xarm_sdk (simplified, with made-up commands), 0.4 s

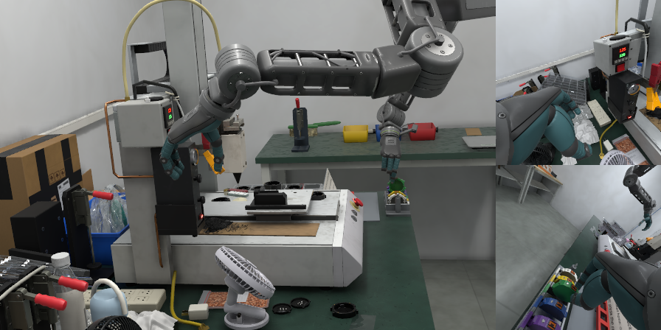R 261 -254 93, 4 13 -99, -44 89 10, 1, tips 15 36 124, 16 59 125, 7 45 66, -10 41 59. L 230 690 367, 16 -29 -94, -88 -48 0, 60, tips 15 -9 125, 21 -84 125, 5 -84 125, -13 -85 122. Base. Camera -518 1485 629, 60 -76 -24, -79 -60 -7
right.set_servo_cartesian([260.6, -254.5, 93.2, 174.5, 5.5, -154.2])
right.set_gripper_position(12)
right.move_thumb(15.4, 35.7, 124.5)
right.move_index(15.8, 59.5, 125.3)
right.move_middle(6.6, 44.6, 66.2)
right.move_ring(-9.8, 41.4, 58.7)
left.set_servo_cartesian([230.0, 690.1, 367.3, 179.9, -19.2, -61.6])
left.set_gripper_position(528)
left.move_thumb(14.7, -9.3, 124.6)
left.move_index(21.1, -83.8, 125.1)
left.move_middle(4.5, -83.9, 125.1)
left.move_ring(-12.7, -85.0, 121.7)
base.move(0.0, 0.0, 0.0)

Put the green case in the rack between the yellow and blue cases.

right.set_servo_cartesian([258.4, -250.6, 84.2, 175.9, 6.2, -152.6])
right.set_gripper_position(0)
right.move_thumb(16.7, 41.8, 123.1)
right.move_index(16.7, 54.1, 124.2)
right.move_middle(6.5, 44.6, 66.0)
left.set_servo_cartesian([230.0, 690.2, 367.4, 179.9, -19.2, -61.6])
left.set_gripper_position(531)
left.move_thumb(15.0, -9.4, 124.6)
left.move_index(21.1, -84.0, 125.1)
left.move_middle(4.5, -84.1, 125.1)
left.move_ring(-12.8, -85.3, 121.7)
base.move(-0.1, 0.1, 0.0)
